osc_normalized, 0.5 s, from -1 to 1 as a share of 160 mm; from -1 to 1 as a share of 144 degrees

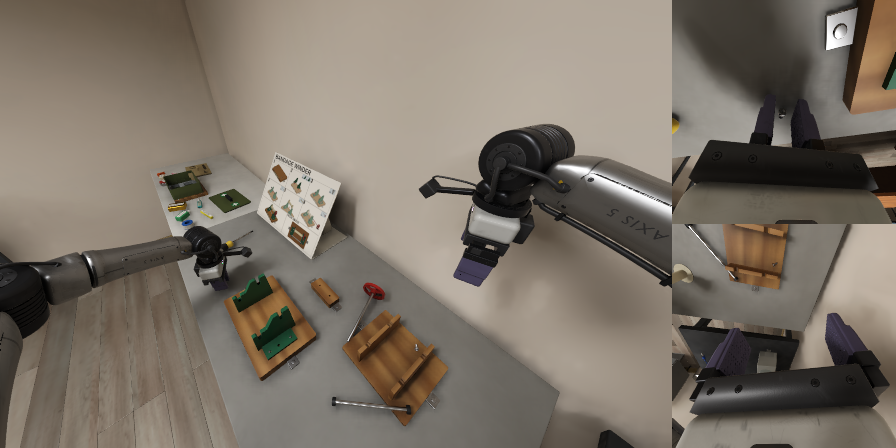R 593 -32 334, 1 1 -100, 100 -2 1, 94. L 467 587 25, 0 0 -100, -73 -69 0, 23. Base. Head 29 37. Camera 236 41 610, 70 38 -60, 48 -88 0

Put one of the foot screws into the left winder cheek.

[0.000, 0.000, 0.000, 0.000, 0.000, 0.000, -1.00, 0.009, -0.010, -0.080, 0.000, 0.000, 0.000, 0.58, 0.000, 0.000, 0.000, 0.000, 0.000]
